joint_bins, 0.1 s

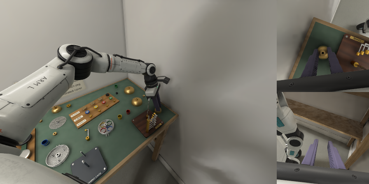R joints -12 59 -43 95 -44 41 -124, 243 -161 703, 13 88 -46, 99 -14 0, 30. L joints 98 16 -121 62 129 -58 121, 581 61 895, 0 -33 -94, -100 0 0, 27. Torso joints 382. Base. Camera 150 31 1361, 72 28 -64, 36 -93 0

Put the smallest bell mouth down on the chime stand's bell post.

128 128 128 128 128 128 128 60 128 128 128 128 128 128 128 0 128 128 128 128
